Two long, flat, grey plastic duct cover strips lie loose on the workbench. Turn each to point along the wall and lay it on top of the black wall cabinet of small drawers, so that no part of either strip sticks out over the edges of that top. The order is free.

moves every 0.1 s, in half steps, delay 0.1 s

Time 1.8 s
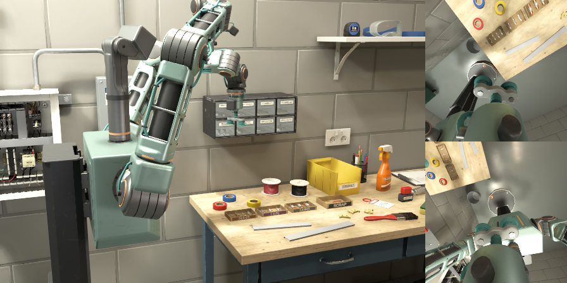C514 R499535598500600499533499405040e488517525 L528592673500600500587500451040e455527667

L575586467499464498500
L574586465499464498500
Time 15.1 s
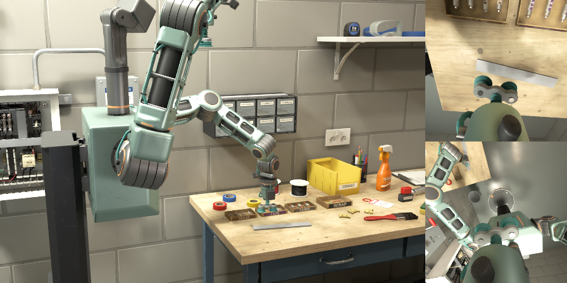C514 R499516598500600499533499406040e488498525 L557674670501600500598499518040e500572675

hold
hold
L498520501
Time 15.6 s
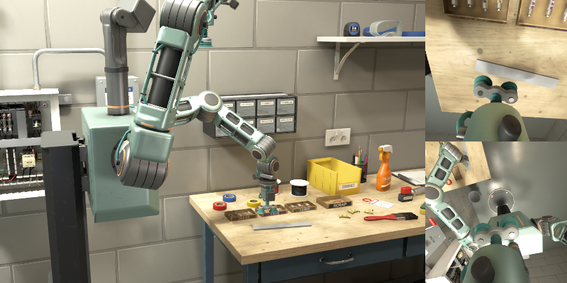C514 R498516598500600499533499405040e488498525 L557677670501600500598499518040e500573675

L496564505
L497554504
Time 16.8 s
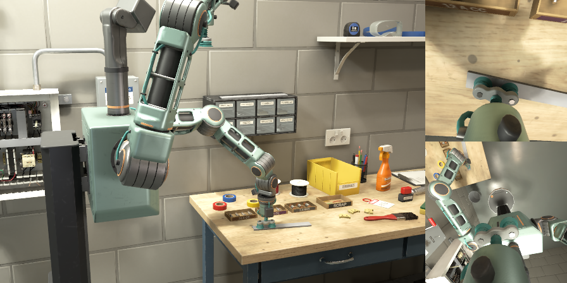C514 R498516598500600499533499405040e488498525 L556692671501600500598499518000e502586673

hold
hold
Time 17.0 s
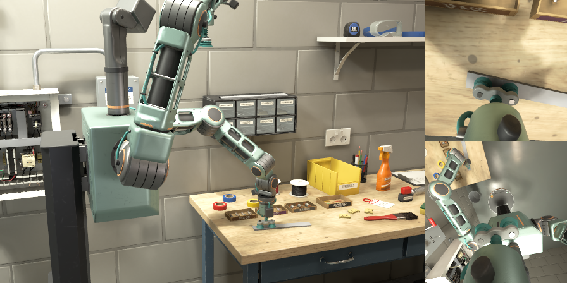C514 R498516598500600499533499406040e488498525 L556692671501600500598499518000e502586673

hold
L500492500
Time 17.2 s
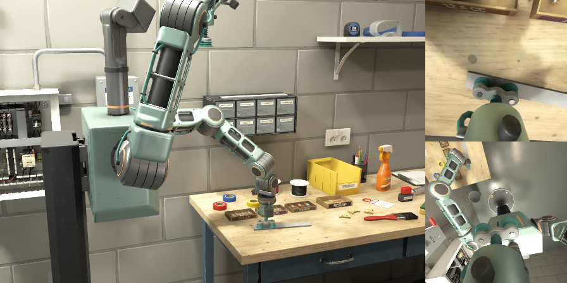C514 R498516598500600499533499406040e488498525 L556692671501600500598499518000e502586673

L500480500
L500462500
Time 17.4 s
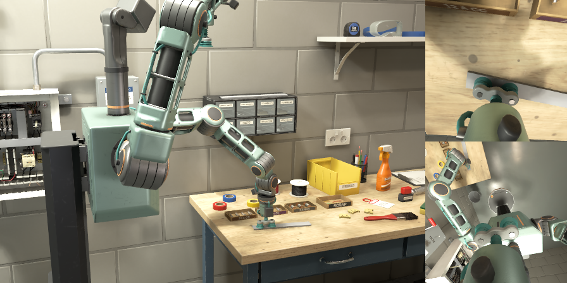C514 R499516598500600499533499405040e488498525 L556691671501600500598499518000e502585673

L498450501
L498438501
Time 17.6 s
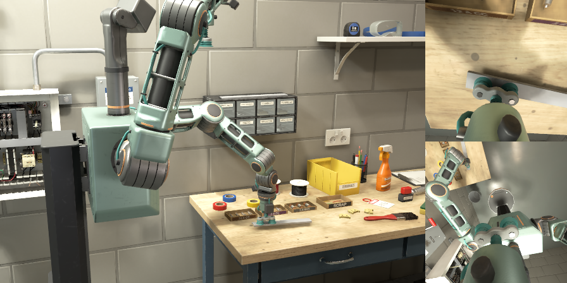C514 R499516598500600499533499405040e488498525 L556686671501600500598499518000e502582674

L500432500
L500442500
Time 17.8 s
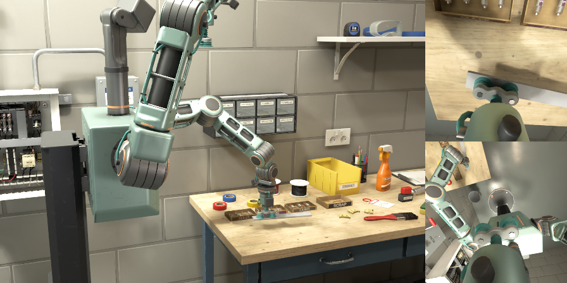C514 R499516598500600499533499405040e488498525 L556680671501600500598499518000e501577675

L500458500
L501478502
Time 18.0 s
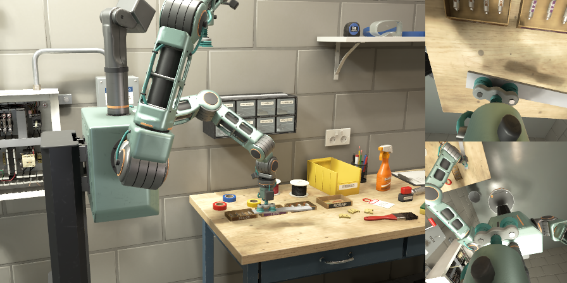C514 R498516598500600499533499406040e488498525 L556674671501600500598499518000e500572676

hold
hold
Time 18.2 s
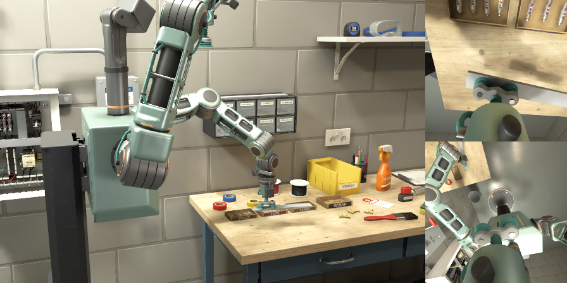C514 R498516598500600499533499405040e488498525 L556672671501600500598499518000e499570676

L500502500
hold
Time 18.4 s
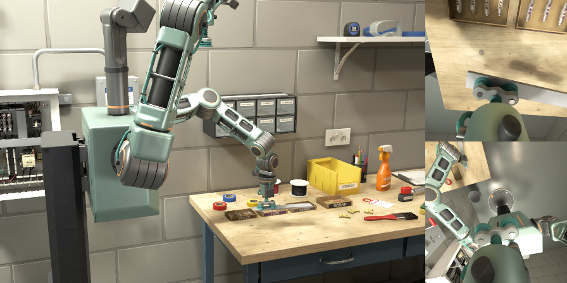C514 R499516598500600499533499405040e488498525 L556672671501600500598499518000e499570676

hold
L496478509
L492454518502498499500
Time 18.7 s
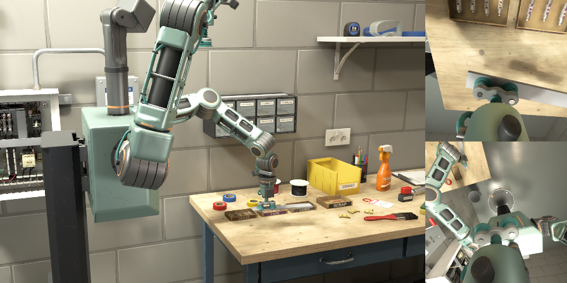C514 R498516598500600499533499405040e488498525 L556672671501600500598499518000e499570676

L486426528502496499500
L482410534501496502500
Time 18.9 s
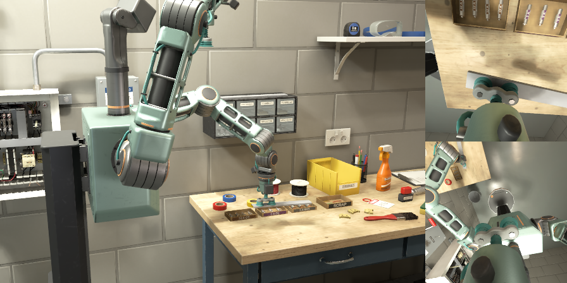C514 R499516598500600499533499405040e488498525 L556668673501600500598499518000e497566678

L480400540501496502500e461440525
L480398540501494502500e459440522
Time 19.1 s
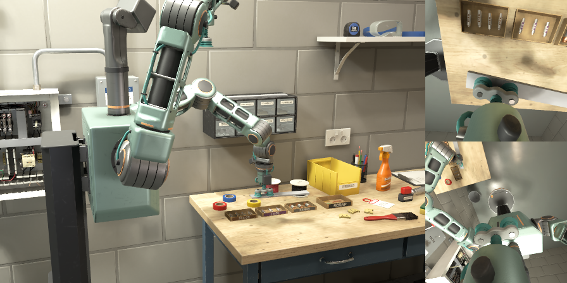C514 R499516598500600499533499406040e488498525 L554658676501600500598499520000e494560680

L482398539501494502500
L483398541501494502500
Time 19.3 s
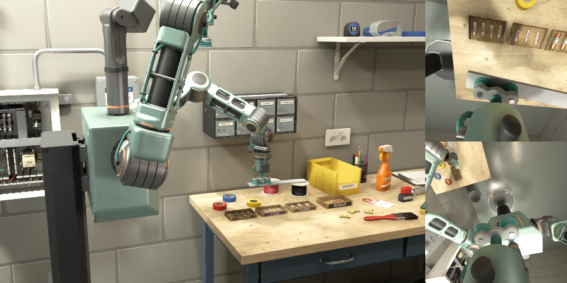C514 R498516598500600499533499405040e488498525 L552647680501600500598499521000e489553683

L483398541500494500500
L480396540500494500500
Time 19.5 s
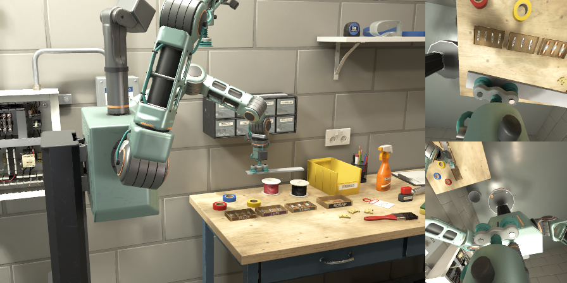C514 R499516598500600499533499405040e488498525 L550636685501600500597499524000e485547684

L480396540501496502500
L480398540501496502500
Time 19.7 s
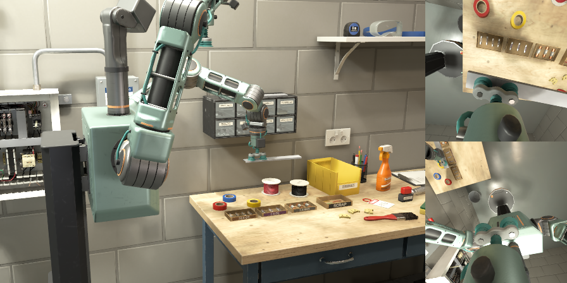C514 R499516598500600499533499405040e488498525 L548625689501600500597499526000e480541685

L483398541501494502500
L481400542503494501500
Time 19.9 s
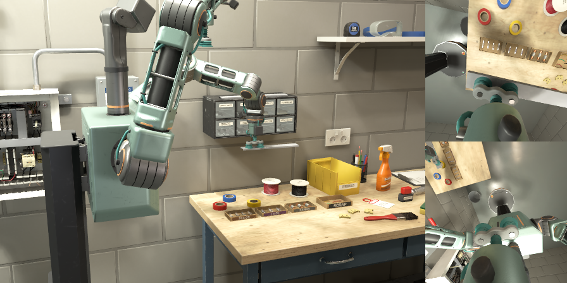C514 R498516598500600499533499405040e488498525 L545614693501600500596499527000e477535683

L481400544503494501500
L480402547501494502500
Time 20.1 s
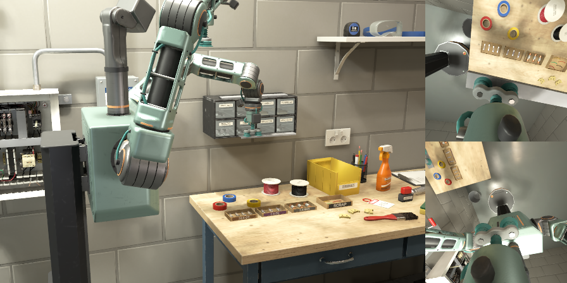C514 R499516598500600499533499405040e488498525 L543603697501600500596499529000e475530681

L477404551
L477408555
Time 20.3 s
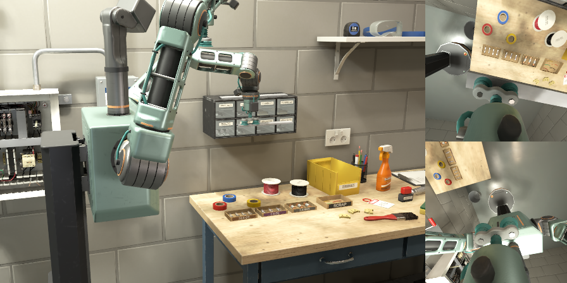C514 R498516598500600499533499405040e488498525 L541593702501600500595499531000e474526678

L475414563503498501500
L471420570e517492464
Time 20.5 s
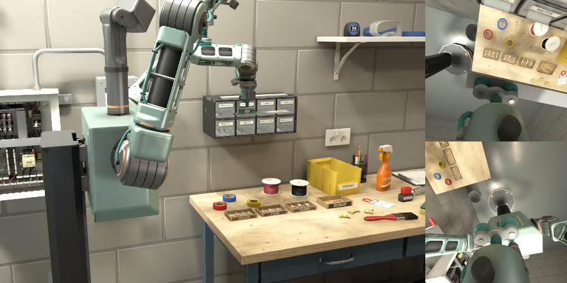C514 R498516598500600499533499405040e488498525 L539583708501600500595500532000e474524673

L470432580e517504482
L466446589e516518505
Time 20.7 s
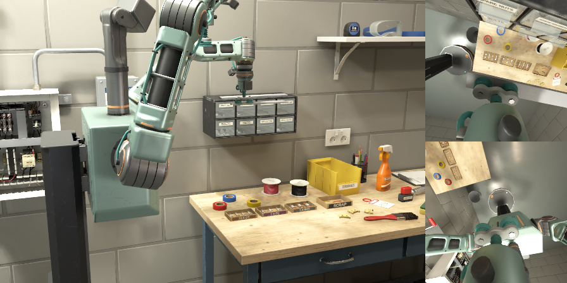C514 R499516598500600499533499405040e488498525 L536574715501600500595499533000e476523669

L461470598
L461490605
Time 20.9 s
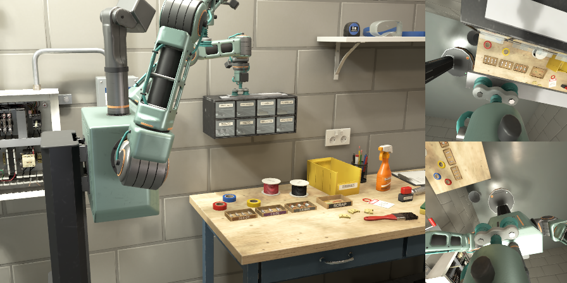C514 R499516598500600499533499406040e488498525 L532568724501600500595499532000e478525669

L461502609500500500500
L463506608
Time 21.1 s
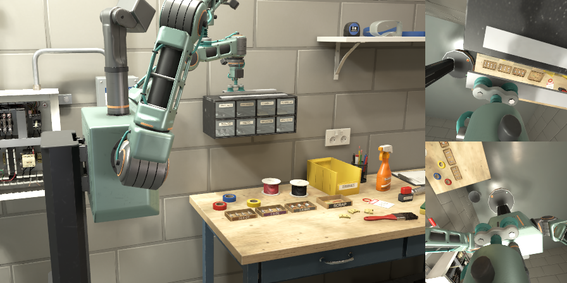C514 R499516598500600499533499405040e488498525 L528566735500600500595499532000e479529674

L465514600
L468522589e482572573
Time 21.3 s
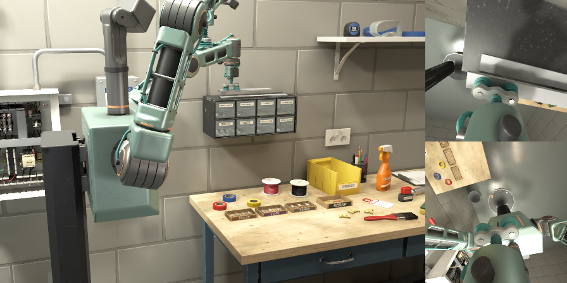C514 R499516598500600499533499405040e488498525 L524567746500600500595500532000e479535682

L478530561e479540545
L489534531e483502516
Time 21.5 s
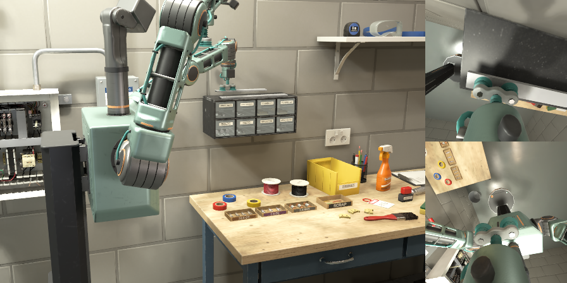C514 R499516598500600499533499405040e488498525 L520569756500600500595500532000e477543690

L498530508e494486497
L500522500e497488495
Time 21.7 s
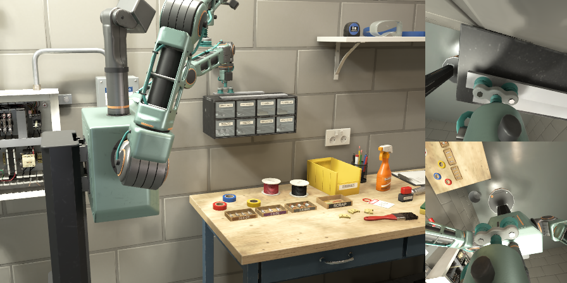C514 R498516599500600499533499406040e488498525 L519573760501600500595500532000e475544692

L502510499e498492496
L500506500
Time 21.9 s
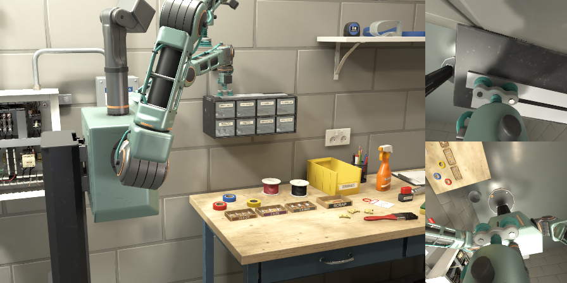C514 R498516598500600499533499406040e488498525 L518575760501600500595499533000e475543691

hold
hold
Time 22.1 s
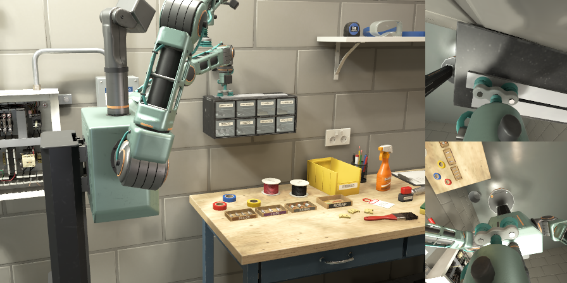C514 R499516598500600499533499405040e488498525 L518575759501600500595499532000e474542691

L500506504501500502530
hold
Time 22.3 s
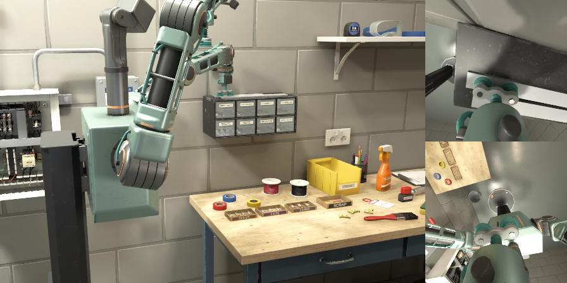C514 R498516598500600499533499405040e488498525 L518575759501600500595499532000e474542691

hold
L501506502498500501500
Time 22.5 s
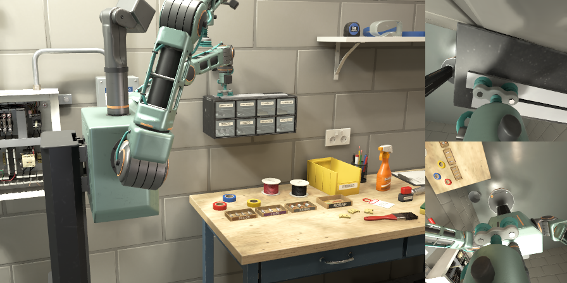C514 R498516598500600499533499405040e488498525 L518575760501600501595499532040e475542691

hold
L500500500
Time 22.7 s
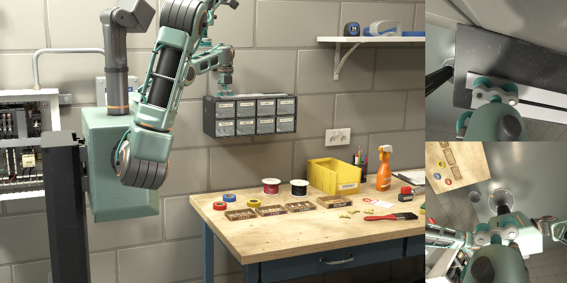C514 R498516598500600499533499406040e488498525 L518575760500600500595499532040e475543691

L502494499
L502476499
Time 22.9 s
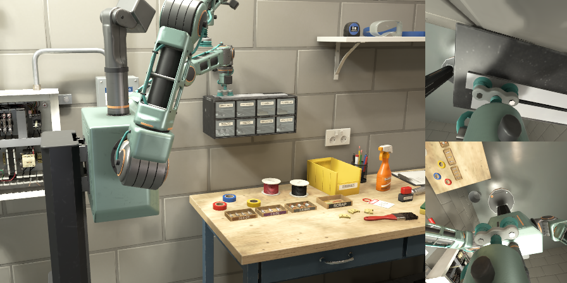C514 R498516598500600499533499406040e488498525 L518575760500600500595500532040e475543691

L502460492
L505452463
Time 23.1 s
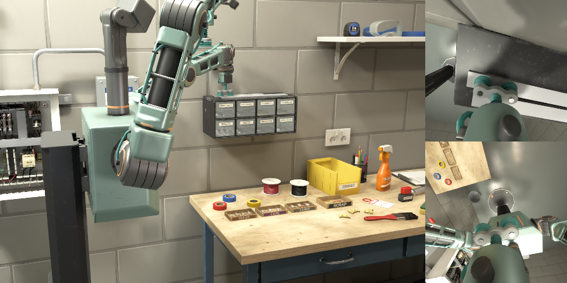C514 R498516598500600499533499406040e488498525 L519573760500600500595500532040e475544692

L508454430
L507462403
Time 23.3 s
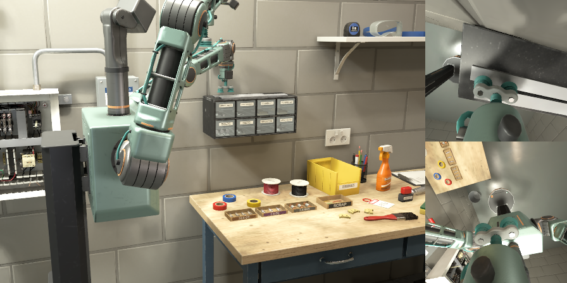C514 R499516599500600499533499405040e488498525 L519569757500600500595500532040e475541690

L509472393
L508480396
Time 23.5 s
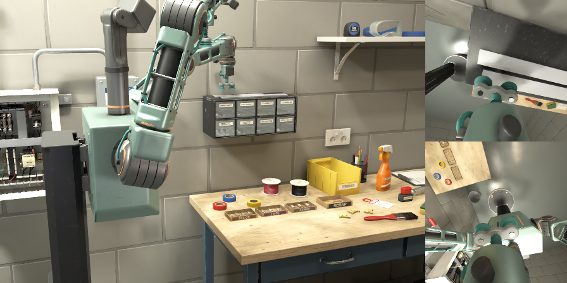C514 R499516599500600499533499406040e488498525 L520565748501600500595499532040e474530681

L508488409500500500500
L507494433
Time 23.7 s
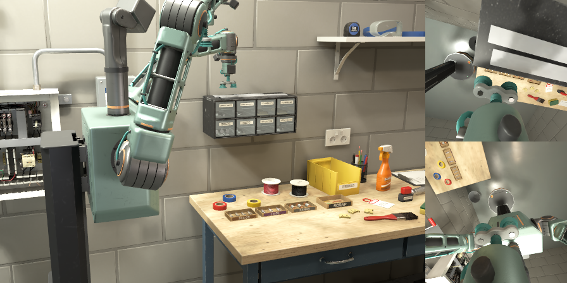C514 R499516598500600499533499405040e488498525 L522562736501600501595499532040e471521674

L505496454
L503496476
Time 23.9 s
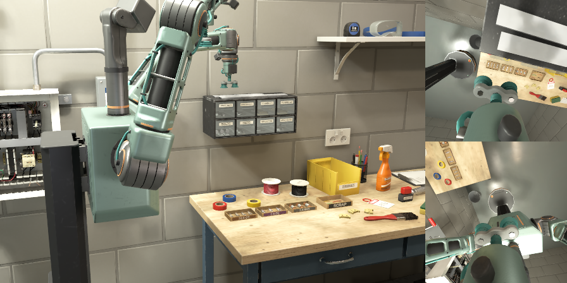C514 R498516598500600499533499405040e488498525 L522561728501600501595499532040e468516669

L502498490
hold
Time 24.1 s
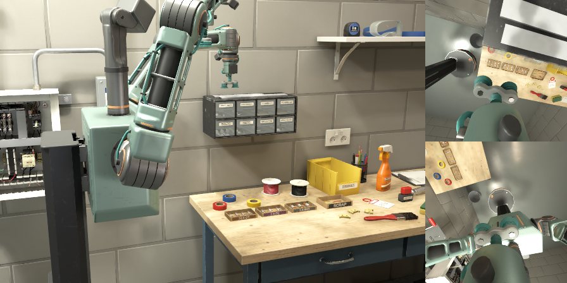C514 R498516599500600499533499406040e488498525 L523561725501600501595499532040e467515667

hold
hold
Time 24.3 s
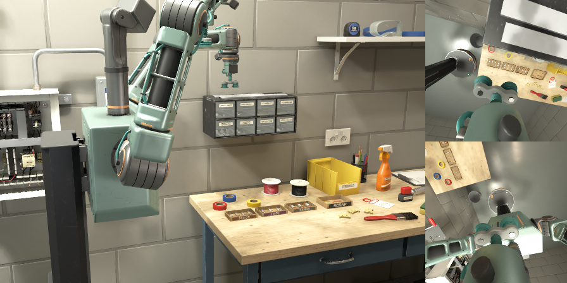C514 R499516598500600499533499406040e488498525 L523561725500600500595499532040e467515667

hold
hold
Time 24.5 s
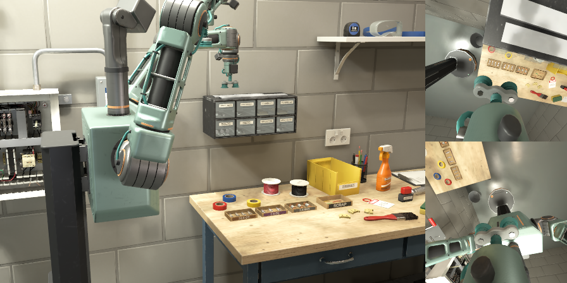C514 R499516598500600499533499405040e488498525 L523561725500600500595499532040e467515667

hold
hold
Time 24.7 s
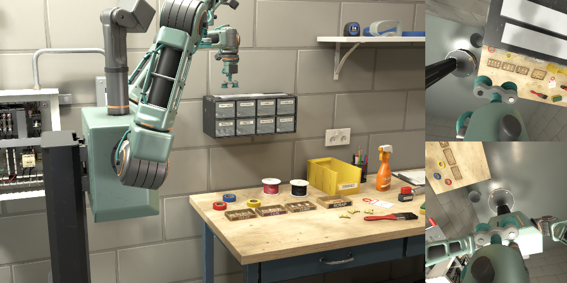C514 R498516598500600499533499406040e488498525 L523561725500600500595499532040e467515667

hold
hold
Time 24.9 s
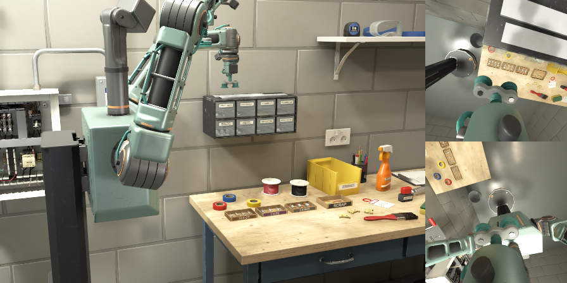C514 R499516598500600499533499405040e488498525 L523561725500600500595499532040e467515667

hold
hold
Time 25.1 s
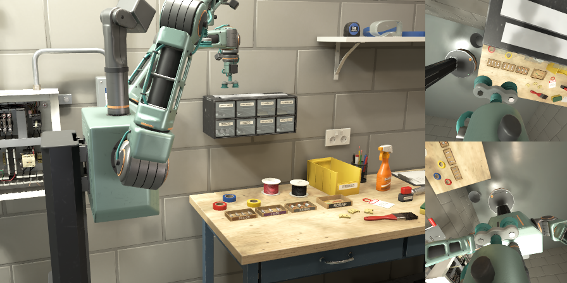C514 R499516598500600499533499405040e488498525 L523561725500600500595499532040e467515667

hold
hold
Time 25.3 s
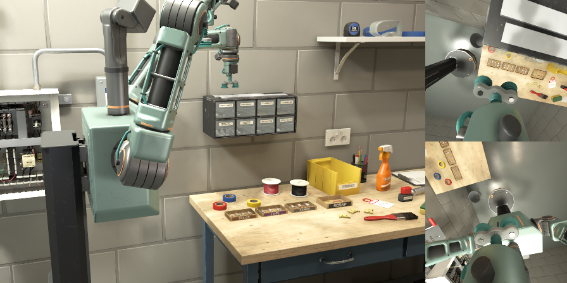C514 R499516598500600499533499405040e488498525 L523561725500600500595499532040e467515667

done
